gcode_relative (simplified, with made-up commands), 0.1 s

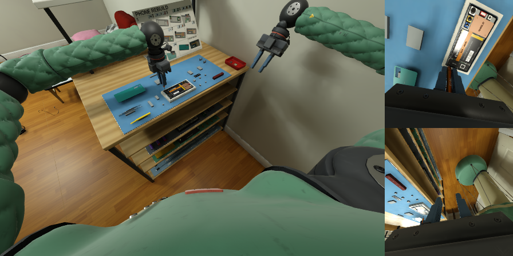R 614 -455 157, -21 45 -87, -91 -41 0, 34. L 712 -8 86, 0 0 -100, -85 -53 0, 12. Base. Camera 130 -21 506, 54 -13 -83, -24 -97 0

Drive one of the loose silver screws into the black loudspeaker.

T2 G91 G1 X0.2 Y0.8 Z0.1 A-0.1 B-0.2 C-11.4 S0.2
